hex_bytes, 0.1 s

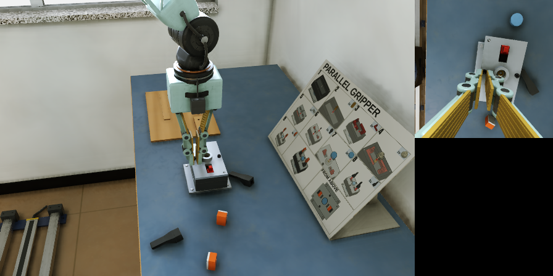R -28 611 733, 0 100 0, 98 0 20, 7. Camera 710, 1 60 80, 100 -1 0

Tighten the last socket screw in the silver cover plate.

8067EE7FA7FD8039D9FFF
